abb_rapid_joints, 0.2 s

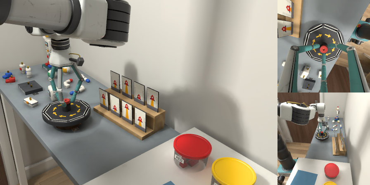R joints 75 4 -100 92 74 -80 -74, 492 148 94, 0 0 -100, -96 27 0, 33, tips 0 -23 200, 20 11 199, -20 12 200. Torso joints 474. Base. Camera 28 -644 583, 65 61 -45, 69 -72 4
MoveAbsJ [75.1,4.3,-100.1,91.6,74.4,-79.6,-74.0], vmax, fine, tool0;
g_MoveTo 33.3;
Set_thumb [0.0,-23.1,199.7];
Set_index [19.6,11.4,199.4];
Set_middle [-20.2,11.7,199.7];
Set_torso [474.1];
Set_base [0.0,0.0,0.0];

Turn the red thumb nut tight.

MoveAbsJ [77.7,3.9,-102.9,91.7,76.8,-77.0,-115.3], vmax, fine, tool0;
g_MoveTo 33.1;
Set_thumb [0.0,-23.0,199.7];
Set_index [19.8,11.4,199.3];
Set_middle [-20.3,11.7,199.7];
Set_base [0.1,0.0,0.0];
